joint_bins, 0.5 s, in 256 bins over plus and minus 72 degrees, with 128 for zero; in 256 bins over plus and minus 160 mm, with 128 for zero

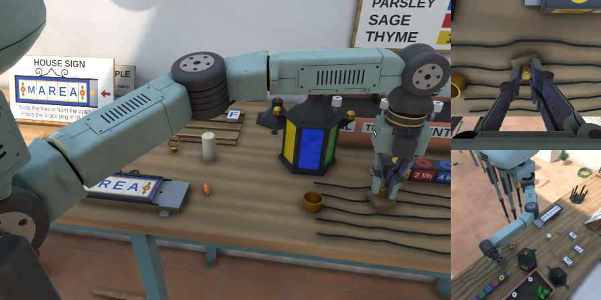R joints 33 101 92 58 80 94 -89, 524 -585 46, 0 0 -100, -6 -100 0, 14. Torso joints 618. Base. Camera -25 -342 482, 82 12 -55, 13 -99 -3

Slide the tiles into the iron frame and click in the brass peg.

128 129 127 127 127 129 128 15 128 128 128 128
